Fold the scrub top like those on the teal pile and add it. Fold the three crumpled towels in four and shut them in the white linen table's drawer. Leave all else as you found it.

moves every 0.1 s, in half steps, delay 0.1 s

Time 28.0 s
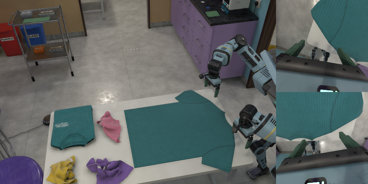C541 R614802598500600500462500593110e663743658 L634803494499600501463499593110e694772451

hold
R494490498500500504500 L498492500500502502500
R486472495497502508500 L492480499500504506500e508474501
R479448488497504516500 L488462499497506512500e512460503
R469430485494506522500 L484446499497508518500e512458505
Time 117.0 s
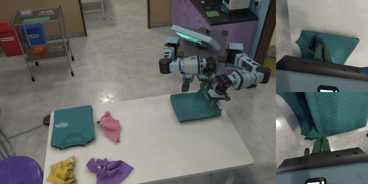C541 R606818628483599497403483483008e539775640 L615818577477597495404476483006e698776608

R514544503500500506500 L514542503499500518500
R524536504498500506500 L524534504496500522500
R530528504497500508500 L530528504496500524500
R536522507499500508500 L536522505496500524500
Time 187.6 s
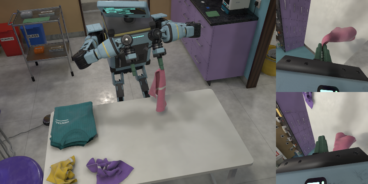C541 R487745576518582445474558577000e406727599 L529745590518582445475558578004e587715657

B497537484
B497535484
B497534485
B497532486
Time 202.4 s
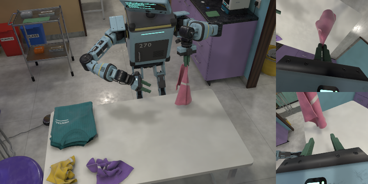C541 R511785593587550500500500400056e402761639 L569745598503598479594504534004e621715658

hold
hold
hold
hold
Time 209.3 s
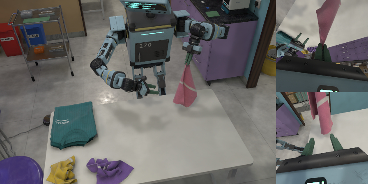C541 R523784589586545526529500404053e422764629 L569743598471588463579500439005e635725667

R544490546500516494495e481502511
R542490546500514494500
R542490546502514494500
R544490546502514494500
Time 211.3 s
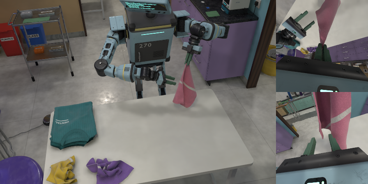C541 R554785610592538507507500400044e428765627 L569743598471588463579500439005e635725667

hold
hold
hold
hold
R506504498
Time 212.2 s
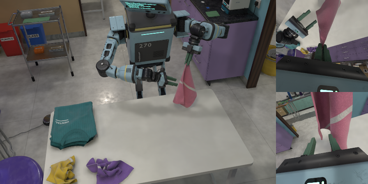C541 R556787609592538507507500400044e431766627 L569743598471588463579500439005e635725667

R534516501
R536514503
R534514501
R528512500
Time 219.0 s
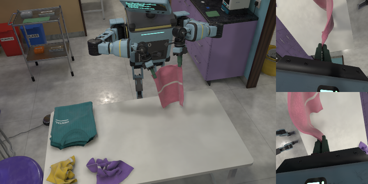C541 R519769602535590475509471405003e423722626 L559751605503595469547526585004e622718658

R482470501497500516500 L491502509497468510500e498490502
R484472501497500516500 L491502509497470510500
R484472503499502516500 L493502509499470508500
R484470501497502516500 L493504509499470508500
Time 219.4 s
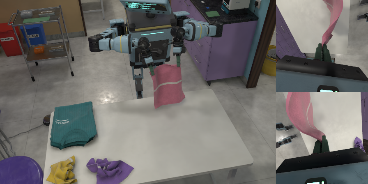C541 R516764602526593474512470405003e425716626 L557751607504595469527529592004e622717658

R482472501497500516500e511468507 L491504509499470510500
R482472501497500516500e513468507 L491504511499468510500
R484470501497502514500e509472507 L493502511499468508500
R484474501499502514500 L493504509499470508500
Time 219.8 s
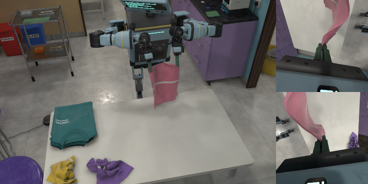C541 R511757602513595471515469406003e427710628 L555752609505595469500531595004e621717658

R486478501499500512500 L493502507499476508500
R490480501497500510500 L496500506500482506500
hold
hold
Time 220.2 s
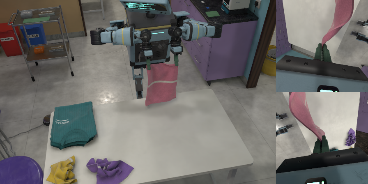C541 R509753603506595470516469406003e429706629 L554753611505595469484531594004e620717657

hold
hold
hold
hold
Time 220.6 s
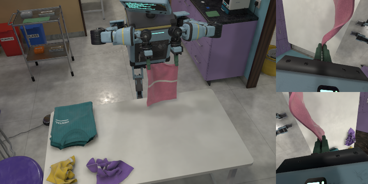C541 R509753602505595469516469406003e429706629 L554753611505595470484531594004e620717657

hold
hold
hold
hold
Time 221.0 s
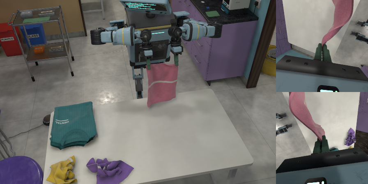C541 R509753602505595469516469406003e429706629 L554753611505595470484531594004e620717657

hold
hold
hold
hold
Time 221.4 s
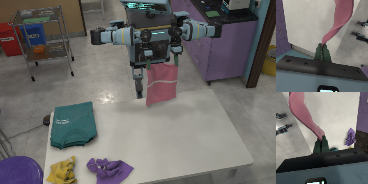C541 R509753602505595469516469406003e429706629 L554753611505595470484531594004e620717657

hold
hold
hold
hold
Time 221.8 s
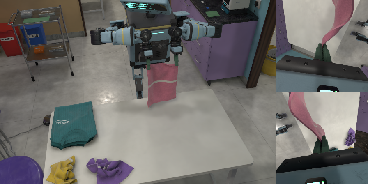C541 R509753602505595469516469406003e429706629 L554753611505595470484531594004e620717657

hold
hold
hold
hold
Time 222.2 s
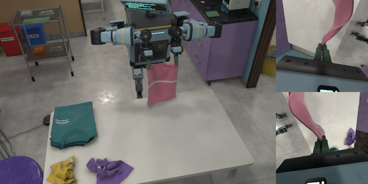C541 R509753602505595469516469406003e429706629 L554753611505595470484531594004e620717657

hold
hold
hold
hold
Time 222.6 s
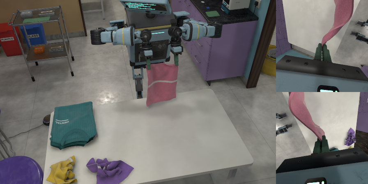C541 R509753602505595469516469406003e429706629 L554753611505595470484531594004e620717657

hold
hold
hold
hold
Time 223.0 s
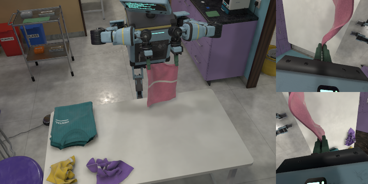C541 R509753602505595469516469406003e429706629 L554753611505595470484531594004e620717657

hold
hold
hold
hold
hold
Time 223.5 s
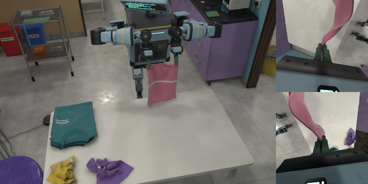C541 R509753602505595469516469406003e429706629 L554753611505595470484531594004e620717657

hold
hold
hold
hold
R495504512504500500500 L497504512502498500500
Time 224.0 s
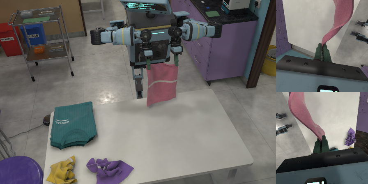C541 R509753602505595469516469406003e429706629 L554753611505595470484531594004e620717657

R490510527506500500500 L494510528506498500500
R482518543508500501500 L488518543508500501500
R480524553512500503500 L486522553510500501500
R480526549512500503500 L488526549512500503500e502508500
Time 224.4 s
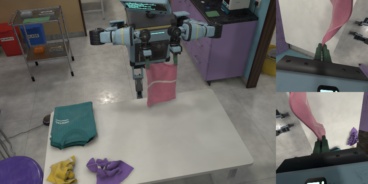C541 R506755608505596473516472405003e427707629 L553755616505596473483528595004e620718657

R485528533512498501500 L491528535514500503500e502506500
R494532498510500501500 L498534500512500501500e500514496
R501538464508500503500 L505538464508500501500
R506536448508500503500 L508536448506500502500
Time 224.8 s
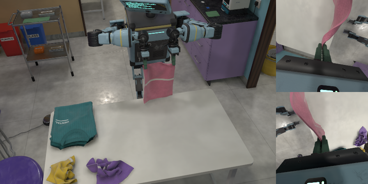C541 R503761614504598481517480403003e424710629 L551761622504598481483520597004e621720657

R508536446506500500500 L508536446506500502500
R508536448506500500500e519518487 L508536448506500500500
R506538448506500500500 L506536450506500500500
R506536448504500500500 L506538450506500500500
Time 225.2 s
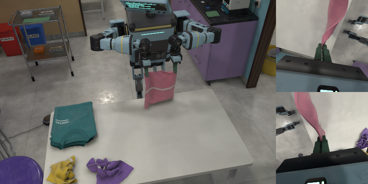C541 R505769603502599486517486402003e428715626 L553769611503599486483515597004e619726654

R506538450504500500500 L508538448506500500500
R506540450506500500500 L508540450506500500500
R508540450506500500500 L508538452504500500500
R508538450504500500500 L506538450504500500500
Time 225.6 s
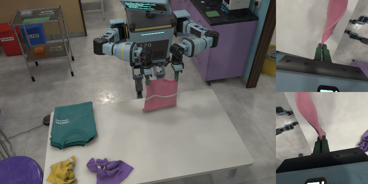C541 R507777592502600491517490402003e433721623 L555777600502600490483510598004e615731651

R508538450504500502500 L508538450506500502500e473516488
R506538450506500502500 L506540450506500502500e469514487
R506538450 L508538450504500500500
R506542450502500500500 L508542452
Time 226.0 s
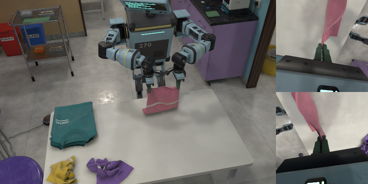C541 R509785581501600495517495402003e441726621 L557785590501600494483506598004e609734648

R506540450 L506540450
R508540452 L506542450
R508542452498500500500 L508544452498500500500
R506544452496498500500 L508542452496500500500
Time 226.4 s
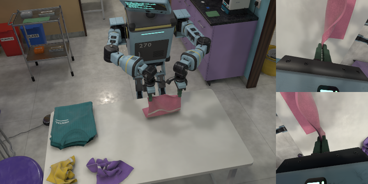C541 R511794570501600496517496402003e449733619 L558794579501600496483504598004e601739645

R506542452494498500500 L506544452496500500500
R506542450 L506544452496500500500
R508540454496500500500 L506542454496500500500
R507534462 L505532460
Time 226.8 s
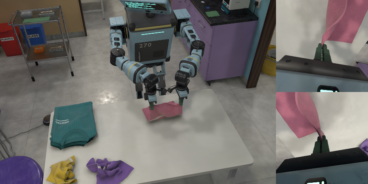C541 R512803560501600494518493402003e459740620 L560804569501600494483507598004e590745643

R504524472496500500500 L504524472
R501512486 L501512486498500498500
hold
hold
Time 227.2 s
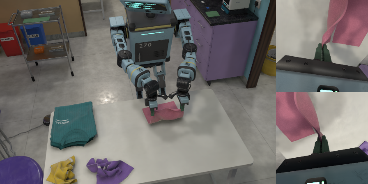C541 R513809554502600492517492402003e468744621 L561809563502600492483508598004e578747642

hold
hold
hold
hold
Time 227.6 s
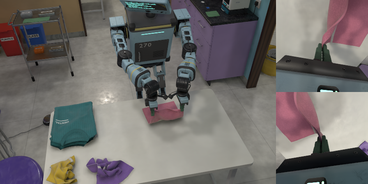C541 R514809554502600491517491402003e468744621 L561809562502600492483509598004e578747642

R500500500
hold
R500500504496500500500 L502498506494498500500
R499498514490498499500e443480489 L501498518490498499500
R498496524486496497500 L501496532486496499500e599490512
R497494532484496497500 L501494540482496499500
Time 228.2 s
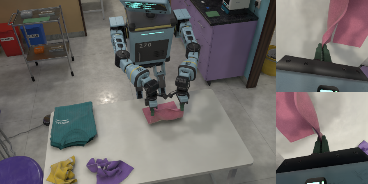C541 R513809555502599488518488402003e463743620 L561809564503599488482513598004e587747642

R495492534480496496500 L500492544480496496500
R497496538478494494500 L500496548480496496500
R495502540478494494500 L496500546478496496500
R493512540480496496500 L494512544478496496500
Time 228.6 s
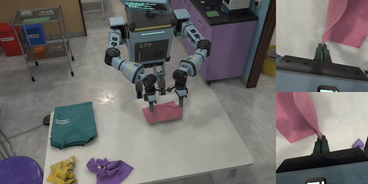C541 R513808561505597476520475405003e447738619 L561808572506597476480525595004e605745647

R493524540480496496500 L492524544478496496500
R493526540478496494500 L492528544480498496500
R491528539478498494500e465502505 L493526542480498496500e521508510
R491526539480498496500 L493526542480498494500
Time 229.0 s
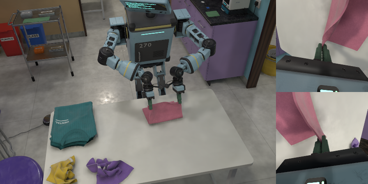C541 R511811571510591459522458412003e437737621 L560812583510591459478542588004e614747651

R491526539480496496500 L493524542478498494500
R491526539480496496500 L493524542478498496500
R491530539480498496500 L491528541480498496500
R493532536480498494500 L493530538480498494500
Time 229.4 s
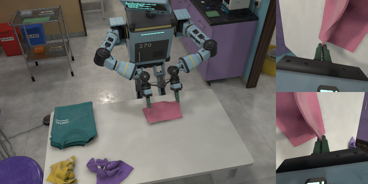C541 R508817579514583447522445420003e431740622 L558817592514583446479556580004e616750652

R491534535480498494500 L491534535480498494500
R491536535480498496500 L491536535482498497500
R491534535480498496500 L491534535482500497500
R491534535482500497500e495540510 L491534535482500495500e484534503
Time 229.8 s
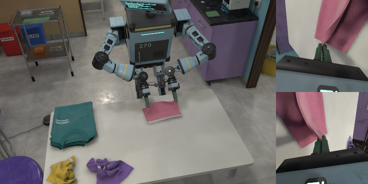C541 R506824587518574436520433428003e427748623 L556824599518574435480567571004e616757653

R491530531484500497500e497536508 L491530533484498495500e482530501
R496524524486498497500e499530508 L494522526486498497500e486526501
R497518516492498497500 L497516516
R500506506496500498500 L498506506496500500500
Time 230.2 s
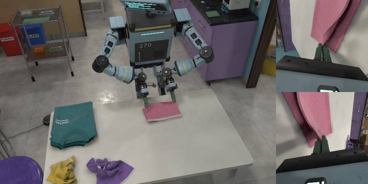C541 R505830593520567428518426436003e426756625 L554830606521567428482575564004e612764654

hold
hold
hold
R496506504498500500500 L500506504498500500500
R493514507496500500500 L501514508496500498500
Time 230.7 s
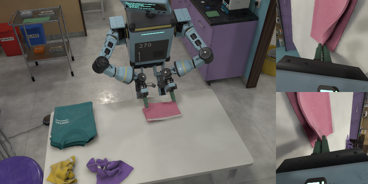C541 R504831594521565427517424438003e426758625 L554831607521564427482576562004e612765654

R493518509494500500500 L499518510494500498500
R493516507 L499516510494500500500
R496510504 L500510506
R498504502498500500500
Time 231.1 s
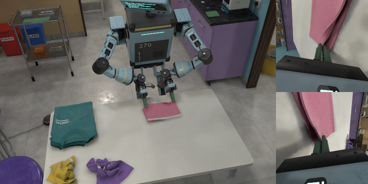C541 R503834596521562425517422440003e426761626 L554835609522562424483579559004e611768655

hold
hold
hold
R500498498500500500514
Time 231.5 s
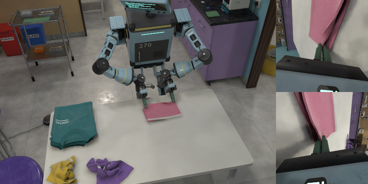C541 R503835596521562424517421441003e426761627 L554835609522561424483579559004e611768655

R500498498500500500509 L500498498500500500514
R500496496 L502496496500500500508
R500496496500500500508 L502496496500500500507
L500498496
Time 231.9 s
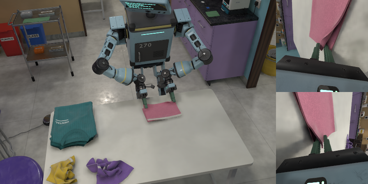C541 R503834596521562424517421441012e425761627 L554834609522562424483579559016e611768655

R500496498500500500506 L500494496500500500508
R500494504502500500500 L500494504502500500500
R497492512504500500500 L497492512504500500500
R494490522508500501500 L494488522506500500500
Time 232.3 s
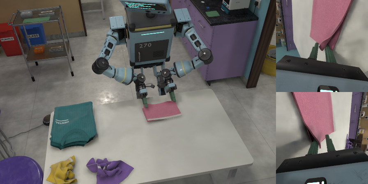C541 R503833596521562424517422440025e425760626 L554834608522562425483578560024e611767655

R492486529510500503500e492482497 L492486529510500503500
R491484535512500503500e492480497 L489486535512500503500e502490498
R491486535512500503500e492484499 L491486535510500503500e500490498
R494488528508500503500 L492488529508500503500
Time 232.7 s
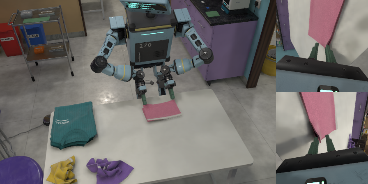C541 R501831602520567429518426435025e423757626 L552831614521567429481574564024e612766655

R494494520506500502500 L494494522508500501500
R497496510 L497496510
hold
L500500500
